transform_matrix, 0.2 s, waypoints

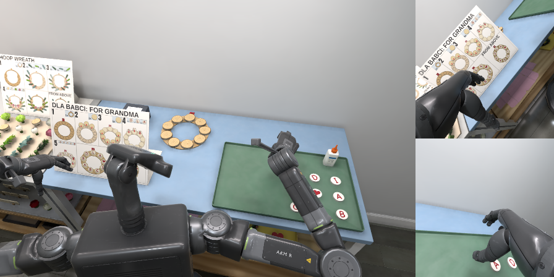R 402 -498 145, 49 0 -87, 68 -63 38, 73, tips 15 3 124, 24 91 126, 7 91 126, -10 40 66, -22 39 60. L 339 308 147, 3 -3 -100, -79 61 -4, 96, tips 15 12 123, 21 -106 124, 4 -106 125, -13 -107 122, -28 -104 102. Base. Camera -246 -168 880, 70 -7 -71, -11 -99 -1
right matrix: 0.548 0.678 0.490 0.402 0.778 -0.628 0.000 -0.498 0.307 0.381 -0.872 0.145; gripper: 0.073; thumb: 0.015 0.003 0.124; index: 0.024 0.091 0.126; middle: 0.007 0.091 0.126; ring: -0.010 0.040 0.066; little: -0.022 0.039 0.060
left matrix: -0.607 -0.794 0.031 0.339 -0.795 0.606 -0.031 0.308 0.005 -0.043 -0.999 0.147; gripper: 0.096; thumb: 0.015 0.012 0.123; index: 0.021 -0.106 0.124; middle: 0.004 -0.106 0.125; ring: -0.013 -0.107 0.122; little: -0.028 -0.104 0.102
base: 0.000 0.000 0.000

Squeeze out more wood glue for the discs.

right matrix: 0.664 0.406 0.628 0.368 0.550 -0.834 -0.042 -0.567 0.507 0.374 -0.777 0.147; index: 0.024 0.091 0.125; ring: -0.010 0.041 0.066; little: -0.021 0.040 0.059
left matrix: -0.607 -0.794 0.030 0.338 -0.795 0.606 -0.030 0.309 0.006 -0.042 -0.999 0.147
